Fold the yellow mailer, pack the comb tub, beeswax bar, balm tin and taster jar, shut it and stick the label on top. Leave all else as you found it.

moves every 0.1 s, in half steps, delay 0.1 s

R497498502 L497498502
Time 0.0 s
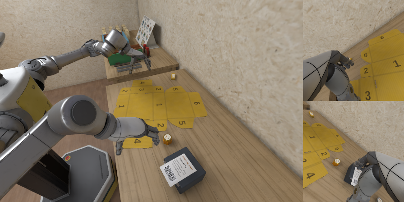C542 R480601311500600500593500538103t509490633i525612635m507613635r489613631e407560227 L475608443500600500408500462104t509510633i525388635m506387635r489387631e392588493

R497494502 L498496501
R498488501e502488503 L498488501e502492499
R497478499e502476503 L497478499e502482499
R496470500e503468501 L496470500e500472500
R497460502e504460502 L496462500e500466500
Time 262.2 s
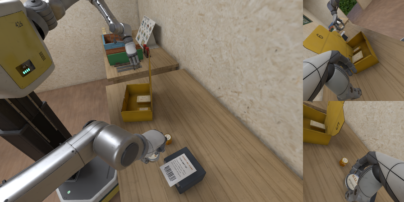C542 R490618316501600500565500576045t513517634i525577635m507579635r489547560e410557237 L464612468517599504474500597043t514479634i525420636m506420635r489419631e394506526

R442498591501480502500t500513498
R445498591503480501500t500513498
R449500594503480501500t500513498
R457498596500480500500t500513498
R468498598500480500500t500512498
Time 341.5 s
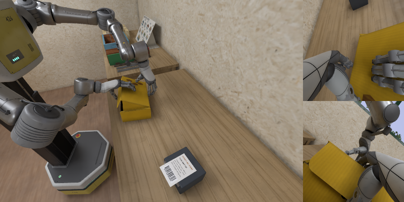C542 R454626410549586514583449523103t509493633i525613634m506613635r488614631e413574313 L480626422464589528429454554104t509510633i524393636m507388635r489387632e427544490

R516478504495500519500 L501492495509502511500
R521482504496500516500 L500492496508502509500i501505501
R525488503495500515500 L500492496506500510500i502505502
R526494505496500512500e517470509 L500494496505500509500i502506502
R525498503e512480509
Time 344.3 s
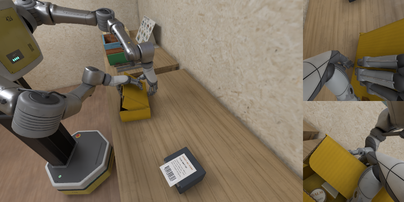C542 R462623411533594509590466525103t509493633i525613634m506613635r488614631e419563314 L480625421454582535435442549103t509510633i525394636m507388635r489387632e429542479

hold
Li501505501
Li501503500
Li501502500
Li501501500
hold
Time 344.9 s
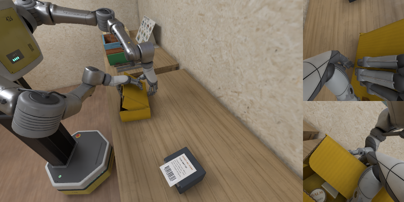C542 R462623411533594509590465525103t509493633i525613634m506613635r488614631e419563314 L480625421454582535435442549103t509510633i525394637m507388635r489387632e429542479

hold
Li501503501
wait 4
Li500502500
hold
R498498501 Li501501500
hold
hold
Li501502501
Li501503501
hold
hold
Li501502500
Li501501500
hold
hold
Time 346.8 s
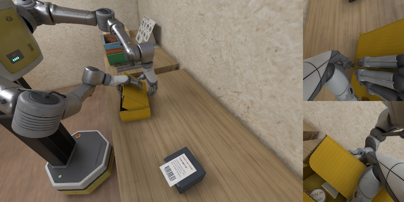C542 R462623411533594509590465525103t509493633i525613634m506613635r488614631e419563314 L480625421454582535435442549103t509510633i524394636m507388635r489387632e429542479

hold
Li501502501
Li501503501
hold
Li502502500
hold
Li502501500
hold
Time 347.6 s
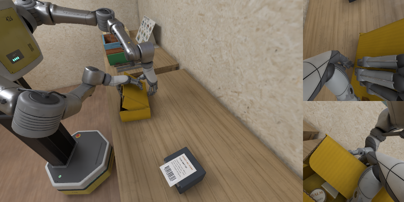C542 R462623411533594509590466525103t509493633i525613634m506613635r488614631e419563314 L480625421454582535435442549103t509510633i525394636m507388635r489387632e429542479

hold
Li501502501
Li501503501
hold
hold
Li501502500
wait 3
Li501503501
Li500504501
R498502501499500503500 L494500501497502495500
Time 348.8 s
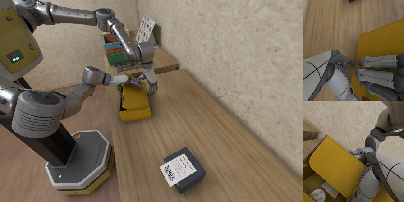C542 R462623411533594509590466525103t509493633i525613634m506613635r488614631e419563314 L480625421454582535435442549103t509510633i524394636m507388635r489387632e429542479

R498510501500500507500 L488502503491502489500
R498514501498500508500 L485504507488500488500e491500540
R498512501 L486504508488500488500
R498508501499500503500 L490504506491502489500i502504501
R498502501499500505500 L490506503492502491500
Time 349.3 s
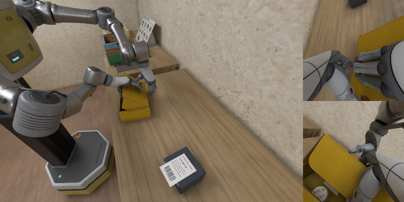C542 R462626411529595508592470526103t509493633i525613634m506613635r488614631e419563314 L479626422463588529430453554103t509511633i524394636m507388635r489387632e428542487

R496496500 L490506503492500491500i502504501
R496492500 L490506503492500491500
R493488500 L490508506491500489500t501496502
R491486501 L491510505489500490500t501495502
R491486501 L491510505490500492500t501494502i501501500
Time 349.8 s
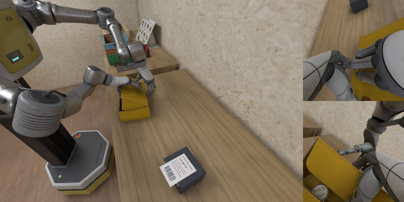C542 R461626411527596508593472526103t509493633i525613634m506613635r488614631e419563314 L478627422471593524426462556104t508514632i525397637m507388635r489387632e426543493

R491488501 L491508505490500492500t501493502
R493492500 L492506502494502494500t501493502
L494506501t501493502
hold
hold
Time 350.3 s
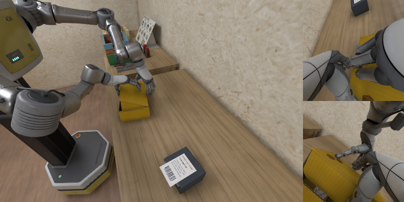C542 R459624411526596508593472526103t509492633i525613634m506613635r488614631e419562314 L478627422474594521425467557104t508512632i524396637m507388635r489387632e424545497

Lt501492503
Li501503501
Lt501491503
Li501502501
Li501502500
Li501502500
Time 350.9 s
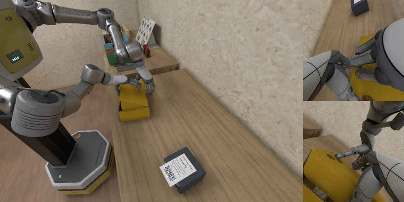C542 R459624411526596508593473526103t509492633i525613634m506613635r488614631e419562314 L478627422474594520425467557103t509511633i524396637m507388635r489387632e424545498

Li501501500
Lt501491503
Li501501500
hold
hold
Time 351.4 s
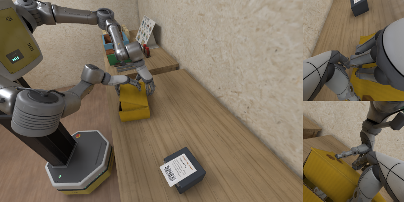C542 R459624411526596508593472526103t509492633i525613634m506613635r488614631e419562314 L478627422474594520425467558103t509511633i524395637m507388635r489387632e424545497

Li501502501
Li501503501
Li501502501
Li501502500
Li501501500
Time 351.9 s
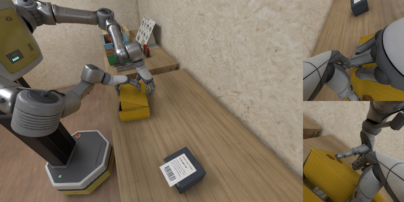C542 R459624411526596508593473526103t509492633i525613634m506613635r488614631e419562314 L478627422474594520425467558103t509510633i524395637m507388635r489387632e424545498

Lt501491502i501500500
Lt501492502
Lt501493502
hold
Li501500500
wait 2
